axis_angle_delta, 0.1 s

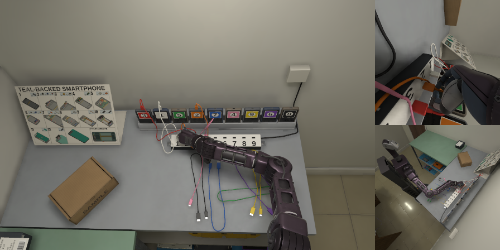R 521 -570 65, 25 -77 -59, 96 26 6, 0, tips 14 29 91, 16 47 91, 6 38 53, -9 36 47, -18 35 43. Base. Camera 226 43 1240, 22 -47 -85, -95 -30 -8

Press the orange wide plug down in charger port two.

position: 0.0 0.0 0.3; rotation: -0.86 -0.50 0.11 0.2; gripper: 0.0; thumb: 0.2 1.4 -0.8; index: 0.3 -1.3 -0.8; middle: 0.0 0.0 0.0; ring: 0.0 -0.1 0.1; little: 0.1 -0.1 0.1
base: 0.0 0.0 0.0
